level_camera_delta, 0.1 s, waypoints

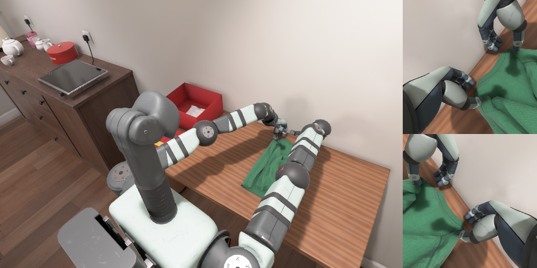R 359 836 782, -12 99 0, 43 5 90, 31, tips 12 18 105, 18 61 105, 3 62 105, -10 62 102. L 259 835 849, 4 99 -13, -74 -6 -67, 32, tips 12 -17 105, 18 -61 105, 3 -62 105, -11 -62 102. Base. Camera 863, -8 67 73, 99 11 0

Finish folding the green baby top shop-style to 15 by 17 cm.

R502505502501501499501t500500500i500500500m500500500r500500500 L501506500501501500499t500500500i500501500m500500500r500500500 B500500500
